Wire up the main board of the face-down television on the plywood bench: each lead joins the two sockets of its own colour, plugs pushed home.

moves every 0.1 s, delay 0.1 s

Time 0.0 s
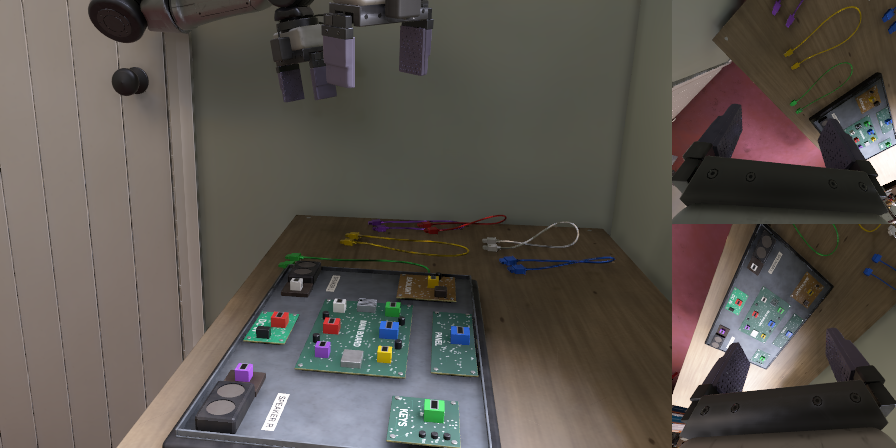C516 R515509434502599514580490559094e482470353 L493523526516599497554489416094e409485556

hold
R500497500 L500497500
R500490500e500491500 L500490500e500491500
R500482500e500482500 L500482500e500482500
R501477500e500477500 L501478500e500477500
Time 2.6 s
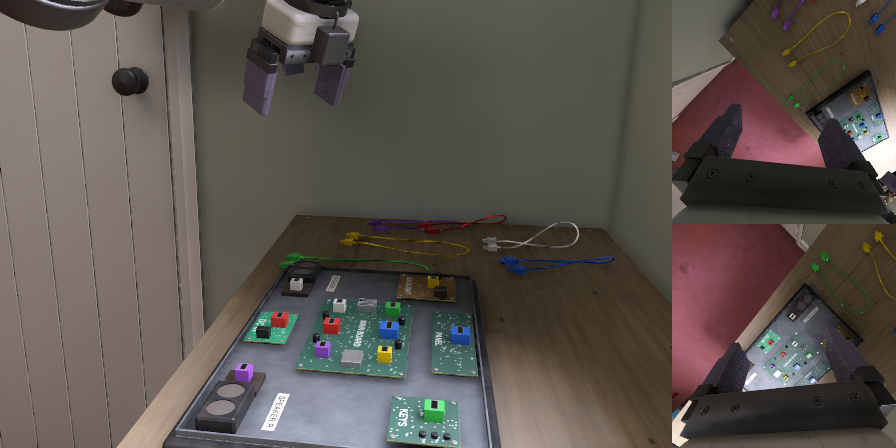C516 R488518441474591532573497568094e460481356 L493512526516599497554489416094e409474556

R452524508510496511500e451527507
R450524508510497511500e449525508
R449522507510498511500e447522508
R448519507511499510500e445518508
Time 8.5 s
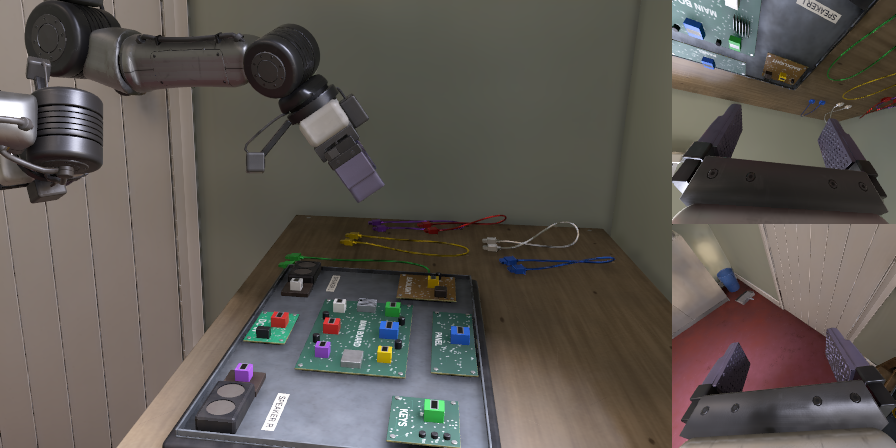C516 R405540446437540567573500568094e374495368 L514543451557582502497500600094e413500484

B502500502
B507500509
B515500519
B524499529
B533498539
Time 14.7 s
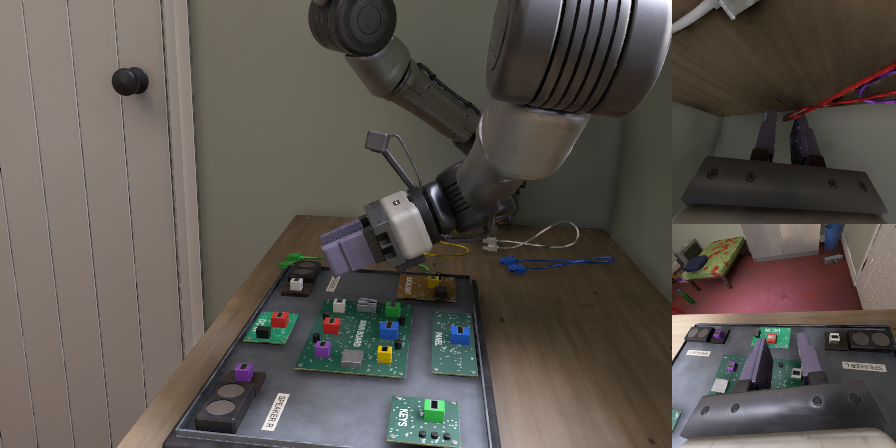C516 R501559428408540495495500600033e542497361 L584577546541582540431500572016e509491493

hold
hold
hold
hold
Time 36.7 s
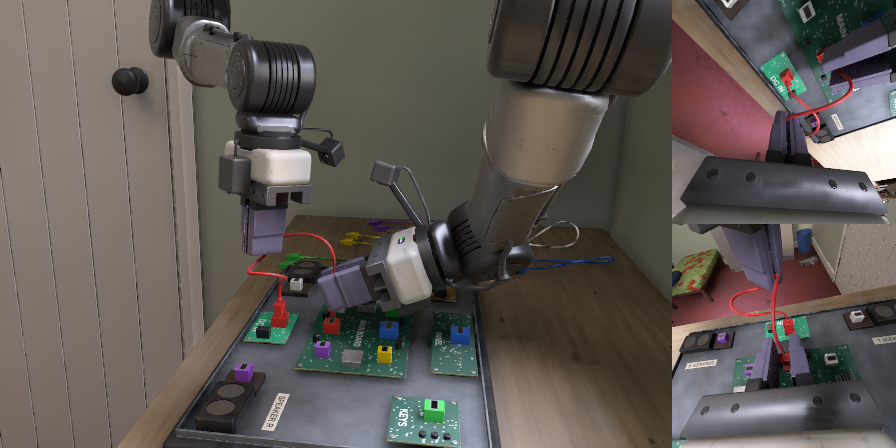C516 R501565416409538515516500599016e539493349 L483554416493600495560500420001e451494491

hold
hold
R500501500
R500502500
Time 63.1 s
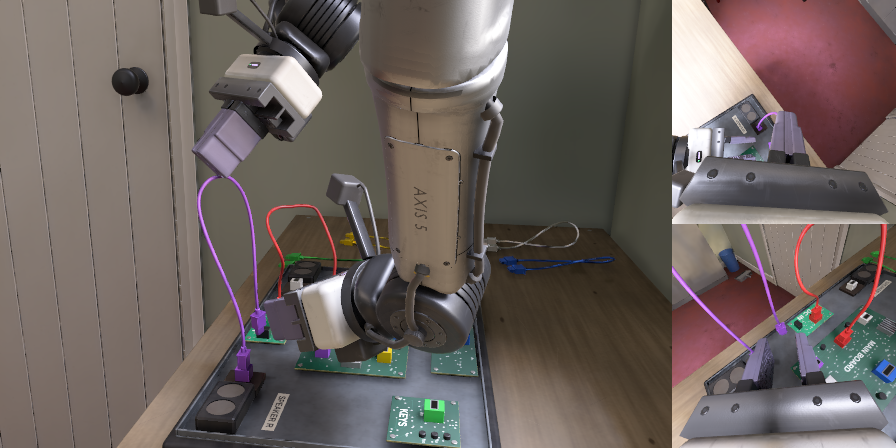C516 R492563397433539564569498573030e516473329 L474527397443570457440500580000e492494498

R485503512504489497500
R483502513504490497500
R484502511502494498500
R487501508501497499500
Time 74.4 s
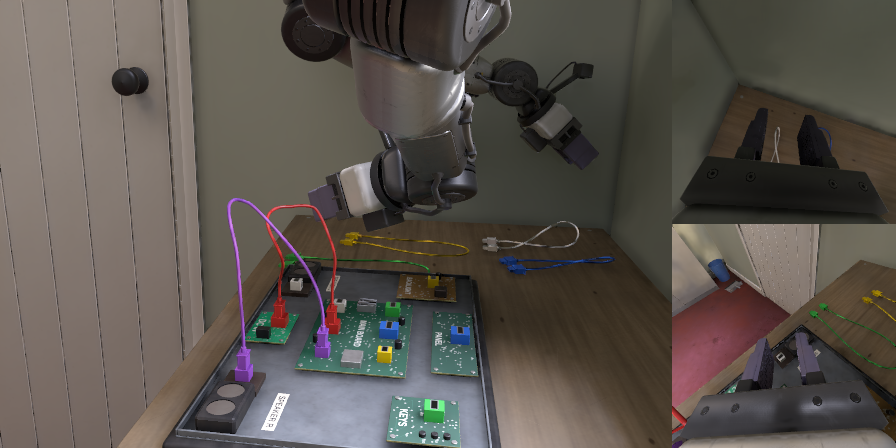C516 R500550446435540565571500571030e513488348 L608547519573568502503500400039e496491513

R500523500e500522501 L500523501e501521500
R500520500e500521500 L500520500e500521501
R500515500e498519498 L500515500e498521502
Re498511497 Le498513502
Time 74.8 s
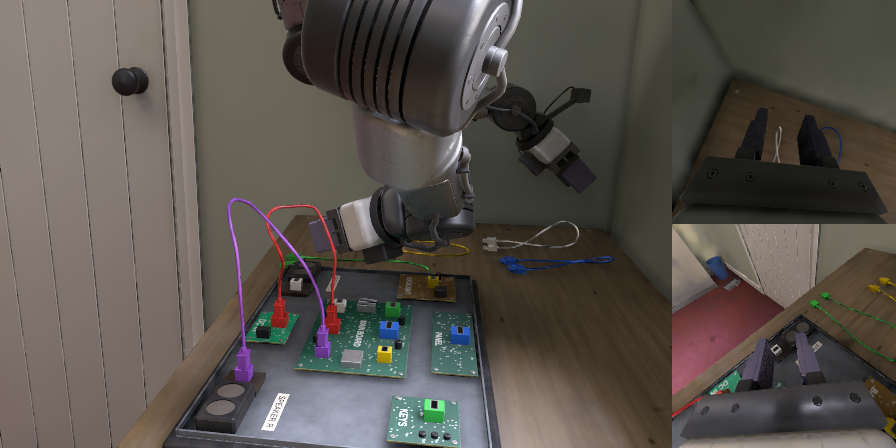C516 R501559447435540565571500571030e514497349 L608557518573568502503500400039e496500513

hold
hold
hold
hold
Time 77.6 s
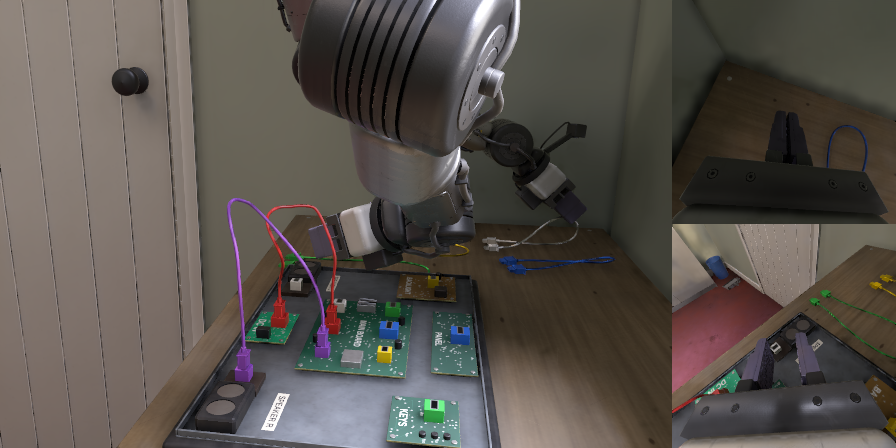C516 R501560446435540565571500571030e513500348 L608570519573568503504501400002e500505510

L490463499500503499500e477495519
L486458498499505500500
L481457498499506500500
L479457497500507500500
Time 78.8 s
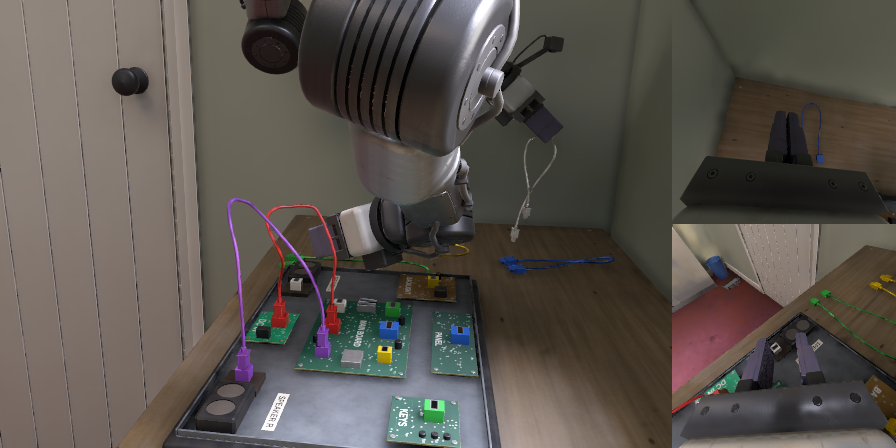C516 R501560446435540565571500571030e513500348 L594536517573568492488501401002e479497527

R500498500 L500498500
R500492500e500492500 L500492500e500491501
R500483500e500483500 L500483500e500482501
R500476501e500477500 L500476501e500477501
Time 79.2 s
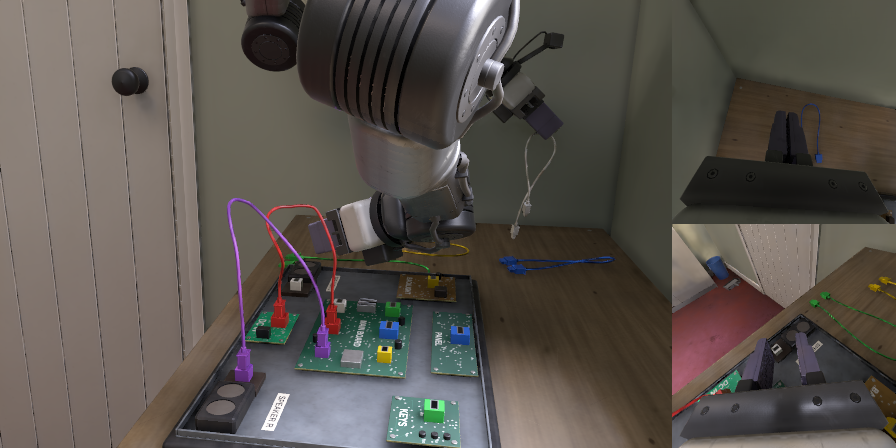C516 R500557446435540565571500571030e513499348 L594533517573568492488501401002e479496528

R500474501e499477499 L500474500e500477501
R500476500e499478499 L500475500e500478501
R500478499e500479499 L500478500e500479500
R500482500e501480500 L500482500e500480499
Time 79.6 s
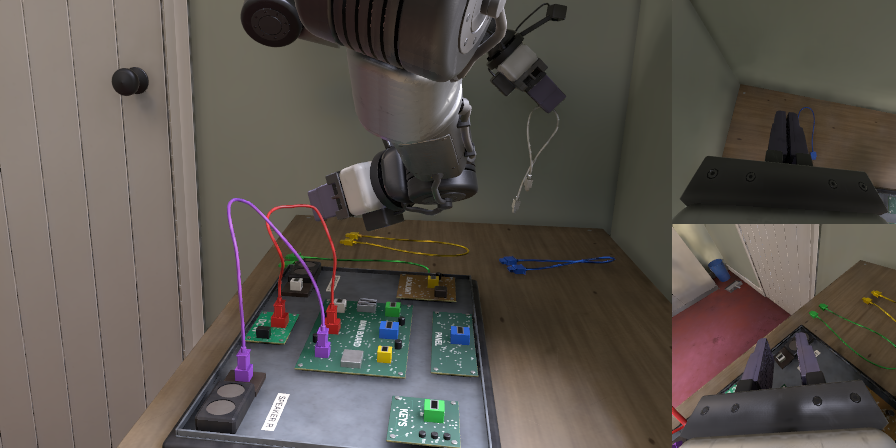C516 R500547446435540565571500571030e513489348 L594522517573568492488501401002e479486528

R500488500e502483503 L500489500e500482498
Re501492502
hold
L500500499
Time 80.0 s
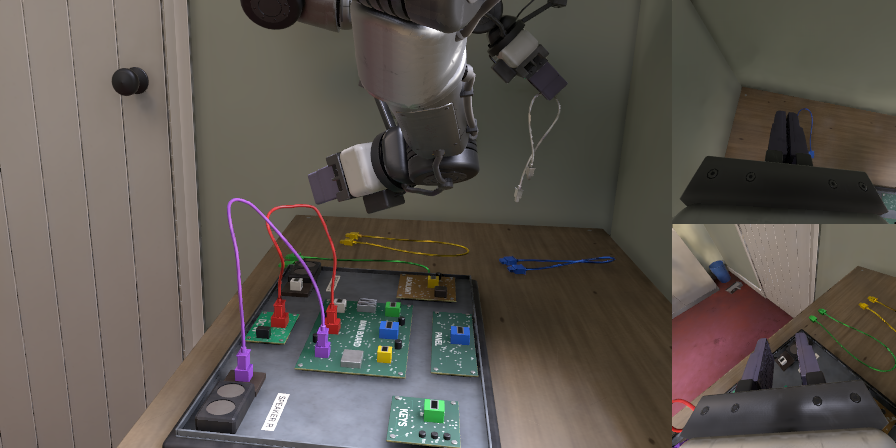C516 R501543447435540565571500571030e513483348 L594519517573568492488501401002e479479528

hold
hold
R500504500 L495499497500501500500
R500510500 L489499493500503500500
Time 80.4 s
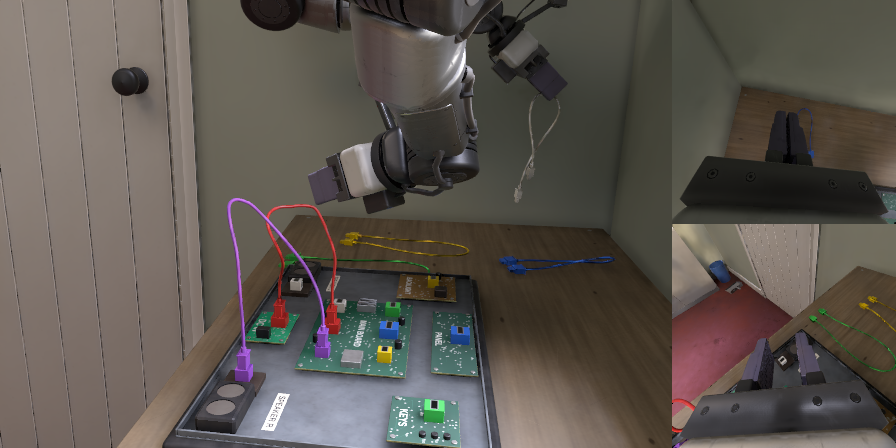C516 R500543446435540565571500571030e513483348 L594518517573568492488501401002e479479528

R500519500 L479499487499505500500
R500526500499500500500 L471497482499507500500
R500530500 L462496476500509500500
R500529500 L458496473500511500500
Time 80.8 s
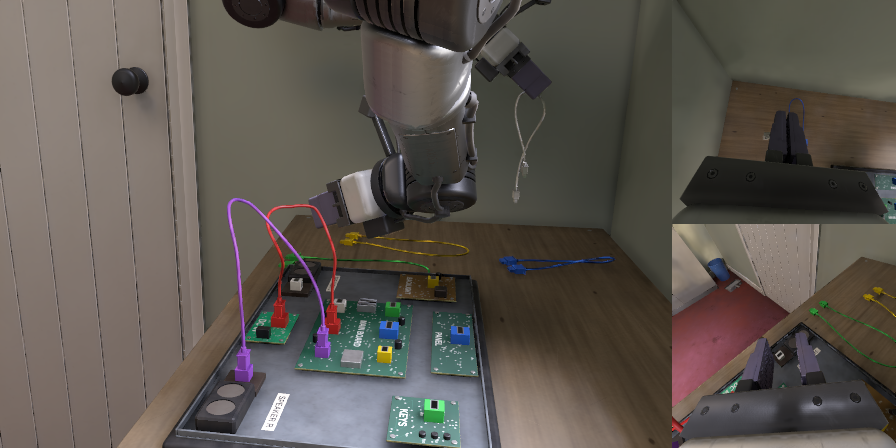C516 R501552446435540565571500571030e515485351 L584517510572568486480500402002e472478529

R500522500 L456496471500511500500e466486508
R500514500 L456496472499511500500
R500507500 L455496472499511500500
L456497472500511500500
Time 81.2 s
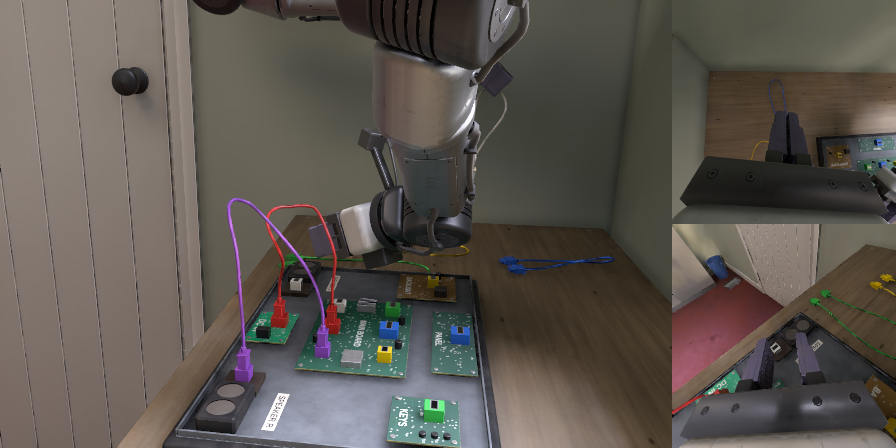C516 R500560446435540565571500571030e518488356 L565516498569568474465500406002e457473531

L456496471500512500500
L456497471500512500500
L455498472499511500500e474482504
L455499471499511500500e476481504
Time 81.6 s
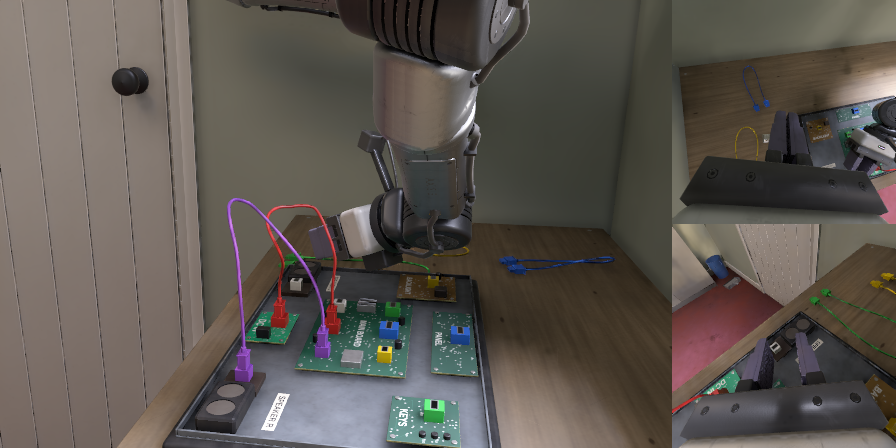C516 R501560447435540565571500571030e518488356 L546514486564568463450501414002e444467532

L455499472500512500500
L455500471500512500500
L455501471500512501500
L455502471500512501500
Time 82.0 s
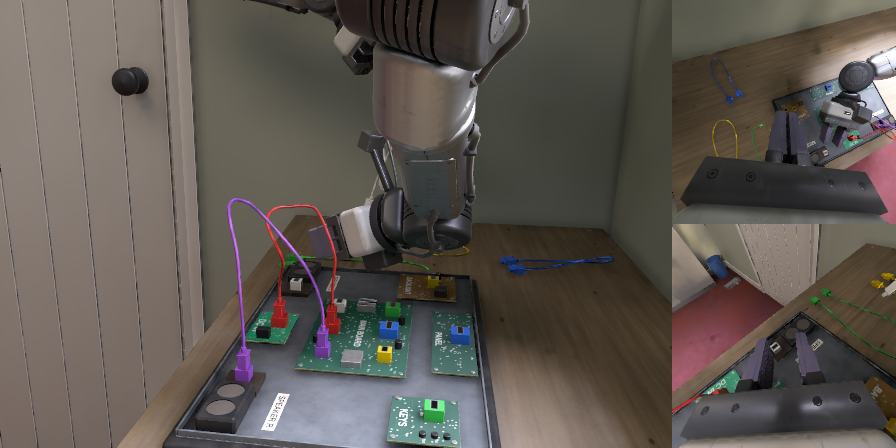C516 R501560446435540565571500571030e518488356 L526514473557568453436500423002e433459533

L455501472500512500500
L455501472500512500500
L457502473500511500500e487487499
L461504476500509500500
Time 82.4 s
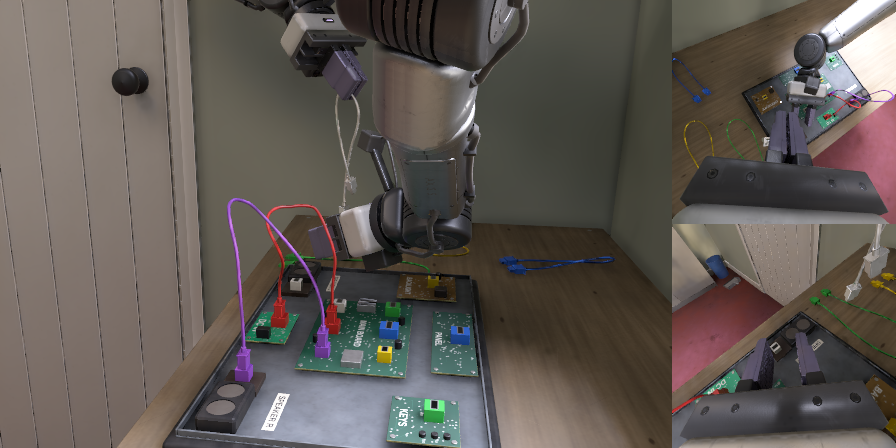C516 R500560446435540565571500571030e518488356 L507515461547568444424500436002e425453532

L468504481499506500500
L476505485499504500500
L485505491500503500500
L492504495
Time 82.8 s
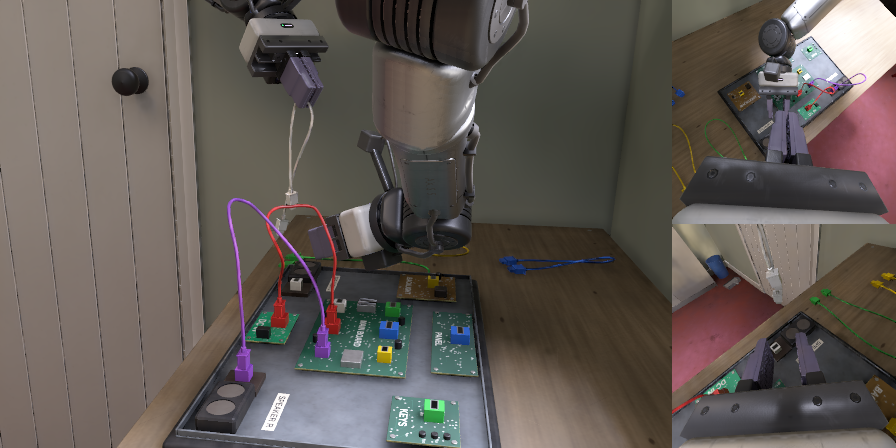C516 R500560446435540565571500571030e518488356 L495517453543567440418500442002e420450530

hold
hold
hold
hold
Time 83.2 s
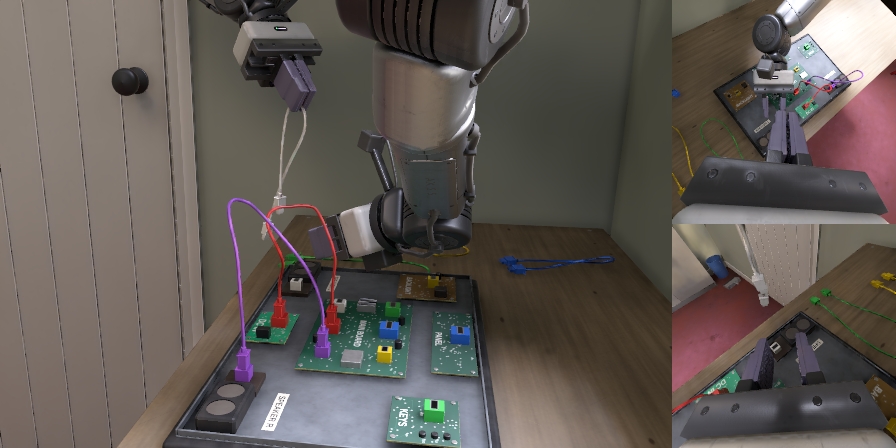C516 R501560446435540565571500571030e518488356 L494517453542568440418500443002e420450530

hold
hold
hold
hold
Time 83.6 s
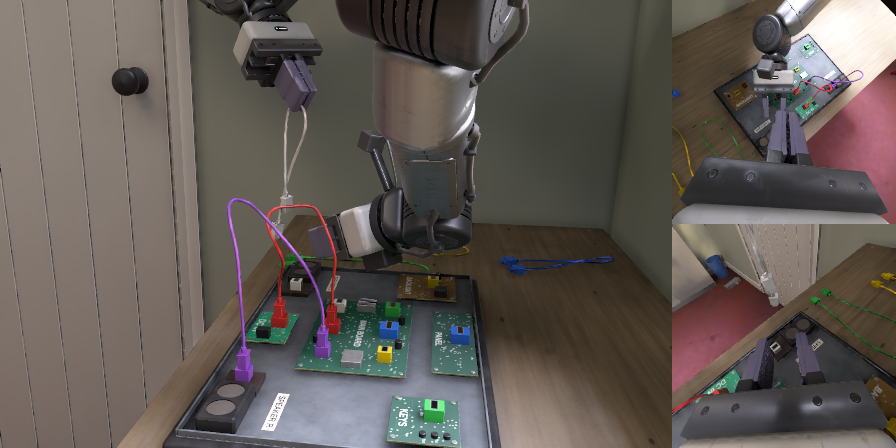C516 R501560446435540565571500571030e518488356 L494517453542568440418500443002e420450530

hold
hold
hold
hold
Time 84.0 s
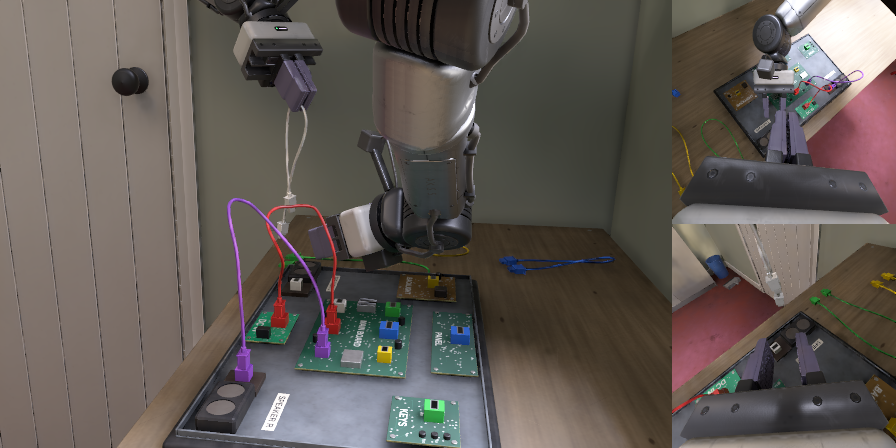C516 R501560446435540565571500571030e518488356 L494517453542568440418500443002e420450530

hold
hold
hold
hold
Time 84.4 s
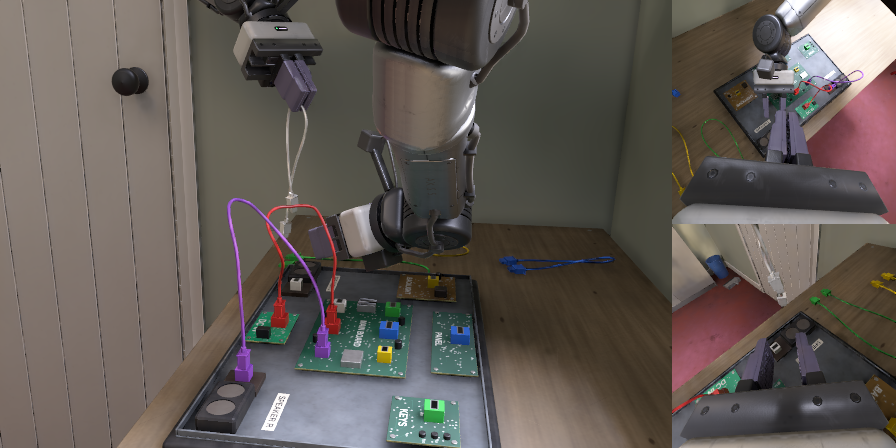C516 R501560446435540565571500571030e518488356 L494517453542568440418500443002e420450530

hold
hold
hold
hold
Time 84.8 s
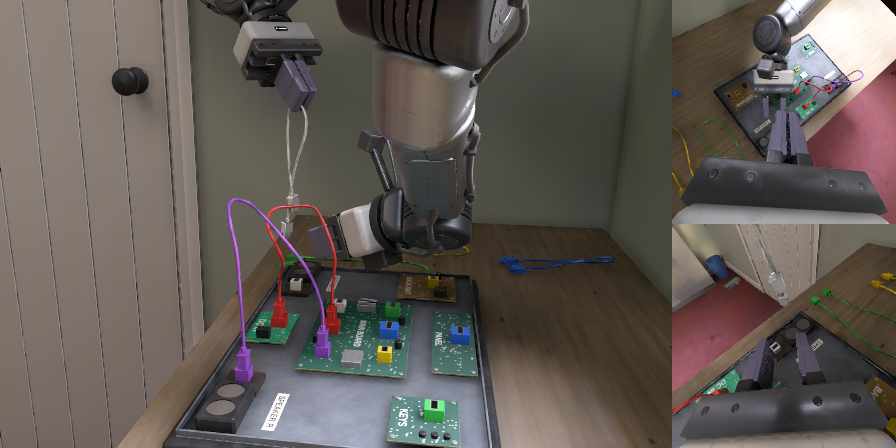C516 R501560446435540565571500571030e518488356 L494517453542568440418500443002e420450530

R502500501500499500500
R505501501500496500500
R510501503500492500500 L500500500501502501500
R514501504500488500500 L500500500501504501500
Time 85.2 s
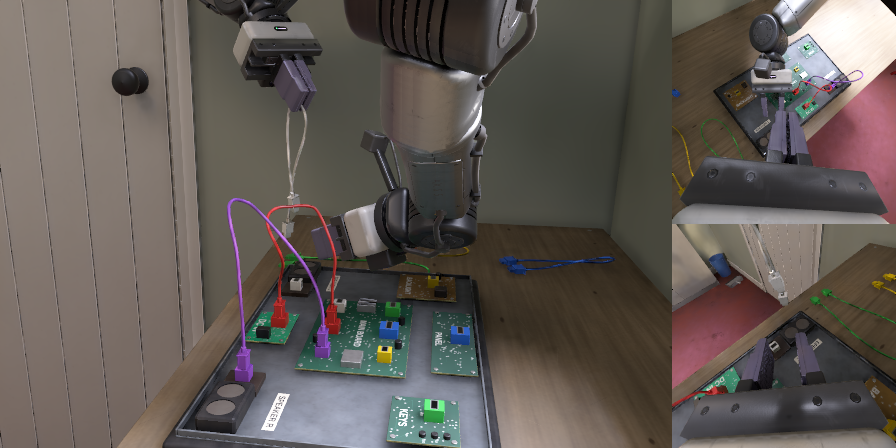C516 R502561447433540562568500574030e520489356 L494517453542568440418500443002e420450530

R517502506500485500500 L500501500502509501500
R519502506500483500500 L499501500503513501500
R520502506500482500500 L499501501504516502500
R521502506500482500500 L498502501504517502500
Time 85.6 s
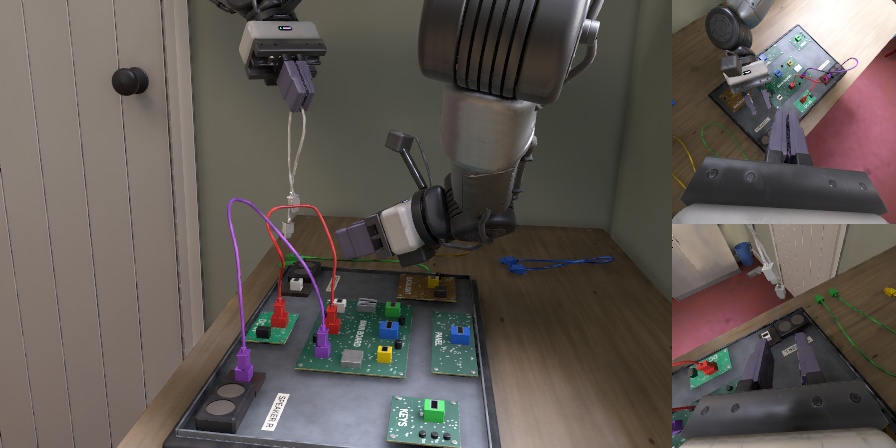C516 R509561449421540545550500587030e531495362 L493518453532571437410501456002e423451532

R521502506500482501500 L498502500504518502500
R520502505500482501500 L498502500504519502500
R519502504500484500500 L499502501505519501500
R517501504500487500500 L499502502505518500500
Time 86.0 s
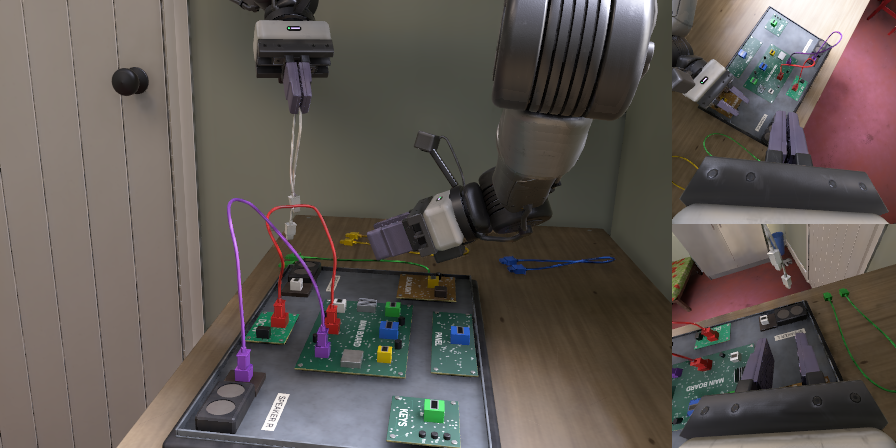C516 R518562452411540523525500597030e545499372 L493518453513575436402500481002e431454535

R511501503500490500500 L499501501505518500500
R507501502500494500500 L499501501505518500500
R503500501500497500500 L499502501505519500500
R501500500 L499502501505519500500
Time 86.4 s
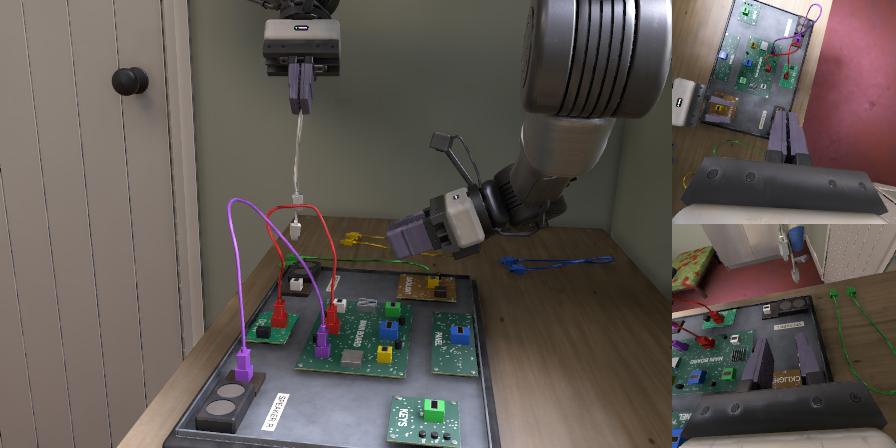C516 R522563453409540512513500599030e552500379 L492519454496580440400501508002e438458537

L499502502505518500500
L499502502504518499500
L499502502504518498500
L500501502505518498500
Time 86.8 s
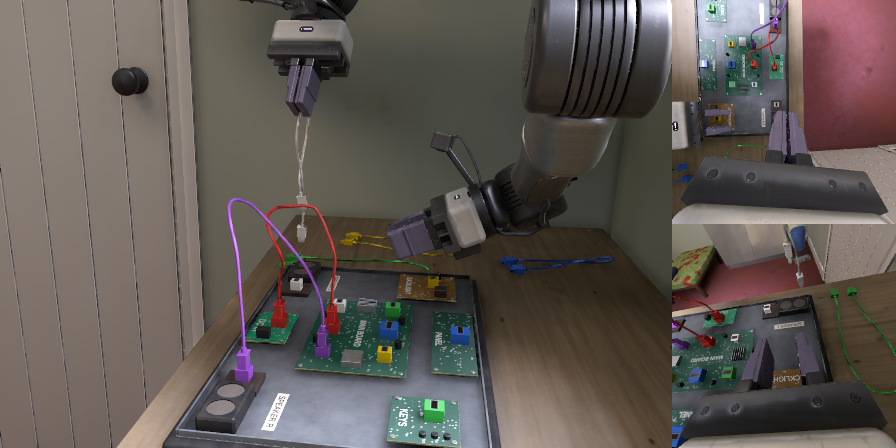C516 R522563453409540512513500599030e553500380 L492520454482584449406501535002e446462538

L500501502505518498500
L500502502504519498500
L500502503504519498500
L500502503504518497500
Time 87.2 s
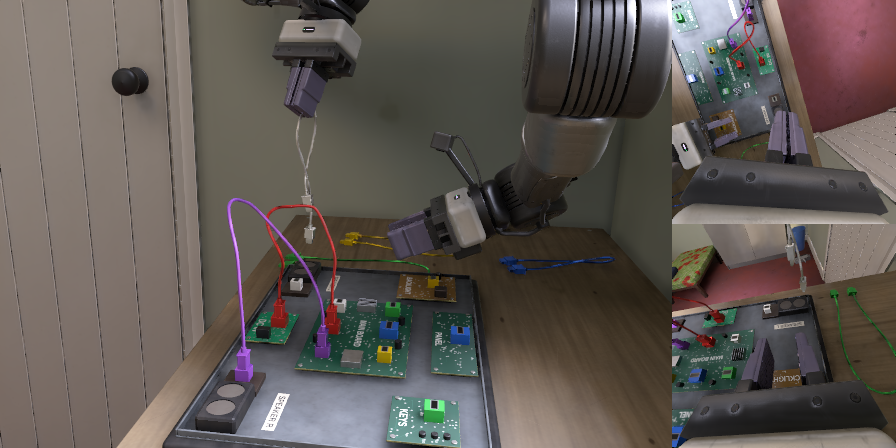C516 R522563453409540512513500599030e553500380 L491521455472588461419500559002e455466538

L501501502503518496500
L501501502503518496500
L501502503503518497500
L501502503503518497500
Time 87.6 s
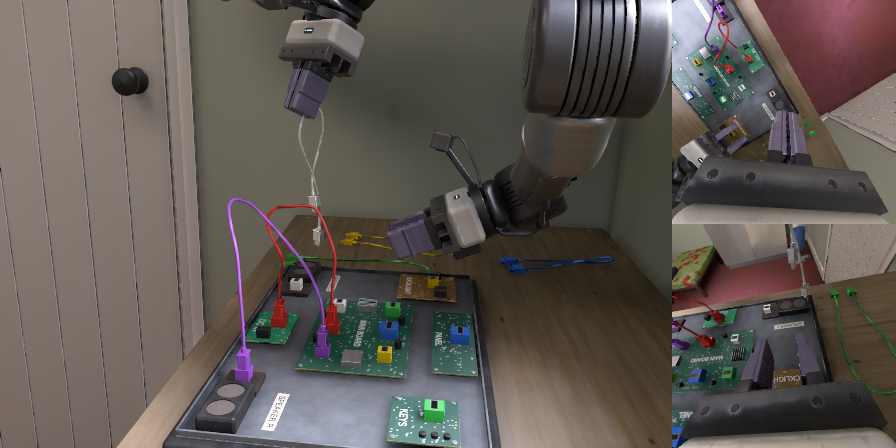C516 R522563453409540512513500599030e553500380 L492521456468591474438501578002e462469537

L501501502503518496500
L501501502502519495500
L501502502502519495500
L501502502502518496500
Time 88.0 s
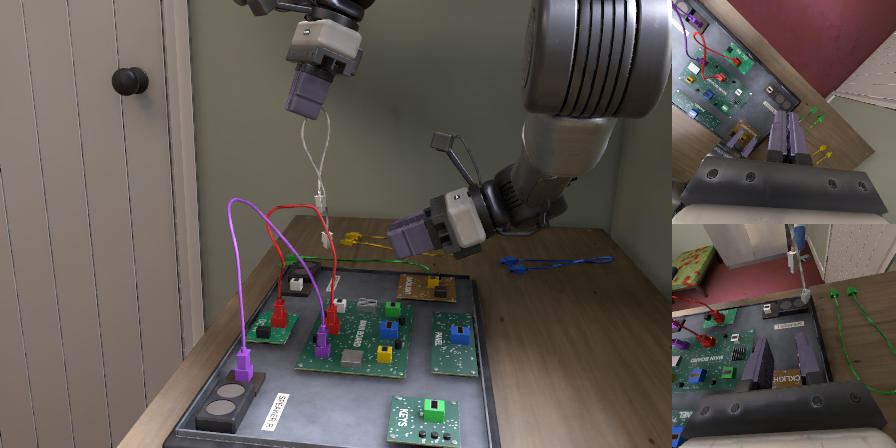C516 R522563453409540512513500599030e553500380 L492522457468594486462501592001e470471537

L502501502502518496500
L502501502501518495500
L502501502500518495500
L501501502500518496500
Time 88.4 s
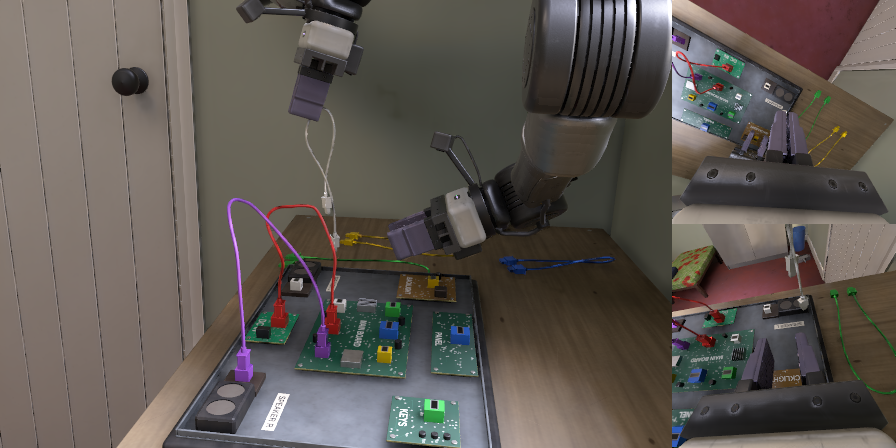C516 R522563453409540512513500599030e553500380 L493523458472596496488501599001e476471536

L502502502500518495500
L502502502500518495500
L502501501500517496500
L502501501500514496500
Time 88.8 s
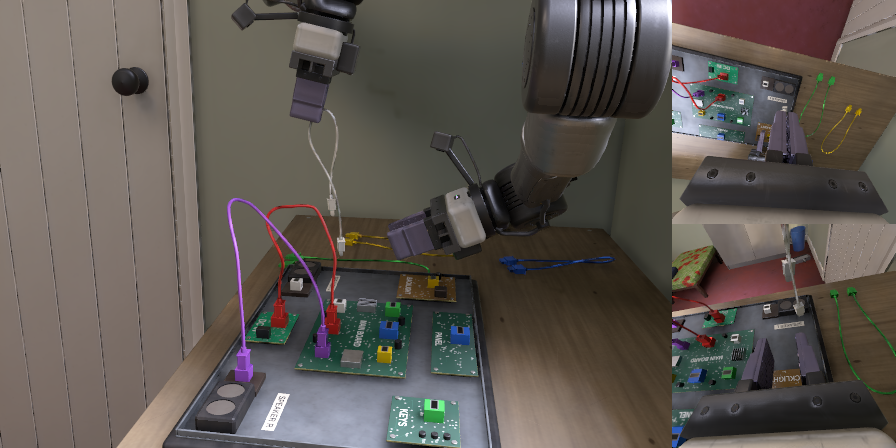C516 R522563453409540512513500599030e553500380 L494523459479598503515501599001e482471537

L501501500499510497500
L500500500499507498500
hold
hold
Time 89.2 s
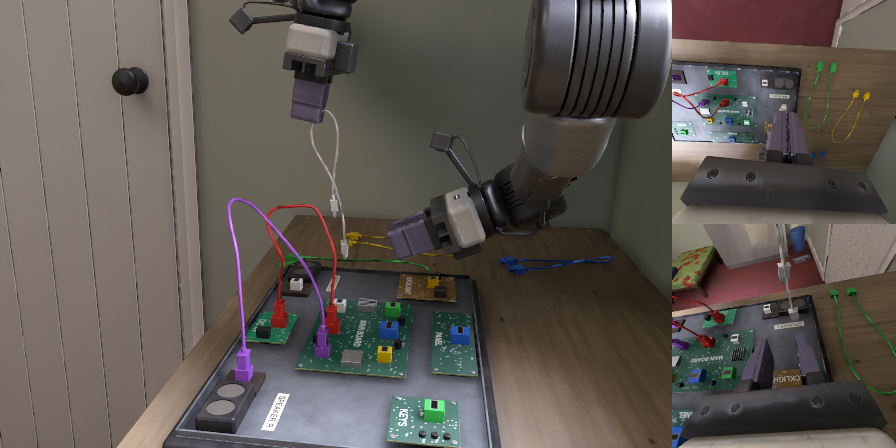C516 R522563453409540512513500599030e553500380 L494524459484599504528500596001e485470537

L500500500
hold
hold
hold
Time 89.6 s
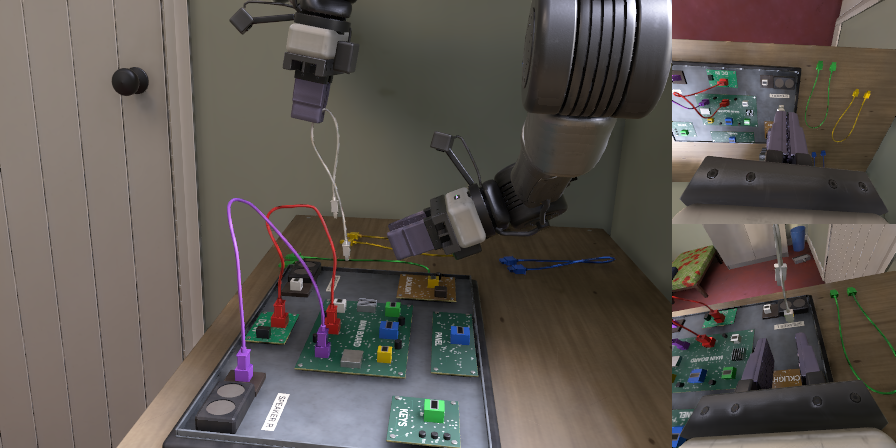C516 R522563453409540512513500599030e553500380 L494524459483599504528500596001e485470537

hold
hold
hold
hold
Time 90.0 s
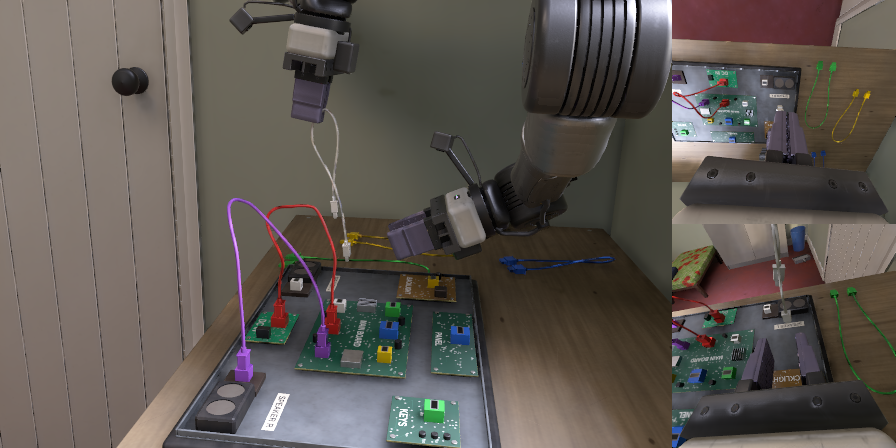C516 R522563453409540512513500599030e553500380 L494524459483599504528500596001e485470537

hold
hold
hold
hold
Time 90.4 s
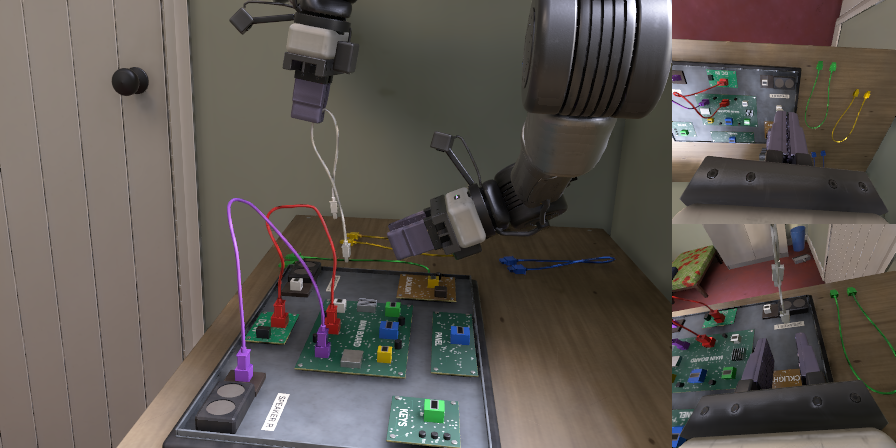C516 R522563453409540512513500599030e553500380 L494524459483599504528500596001e485470537

R496500501500501499500
R491500502
R483500503500502499500
R478500505501503498500
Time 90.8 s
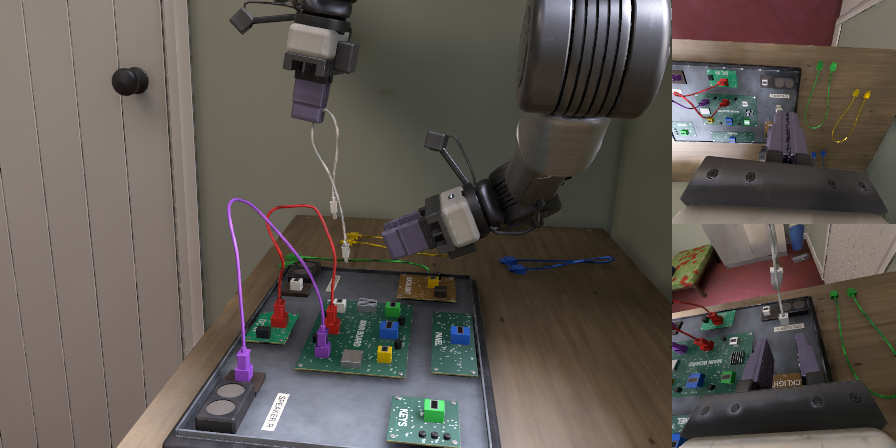C516 R521563453409540512514500599030e551500379 L494524459483599504528500596001e485470537

R474500505501504498500
R473500505500503498500
R477500504500502499500
R483500504
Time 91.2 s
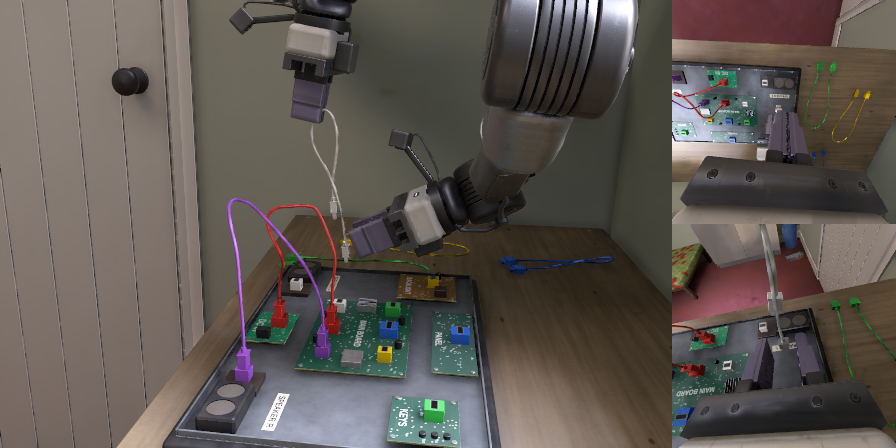C516 R509563455411543517518499598030e544500378 L494524459483599504528500596001e485470537

R490500502
R496500501
R499500500
R500500500500500500470
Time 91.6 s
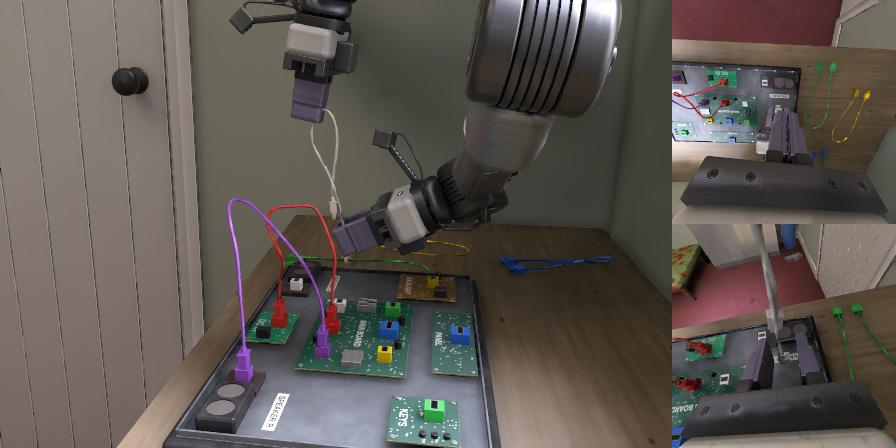C516 R505563456411543517519499598030e542499379 L494524459483599504528500596001e485470537

hold
hold
hold
hold
hold
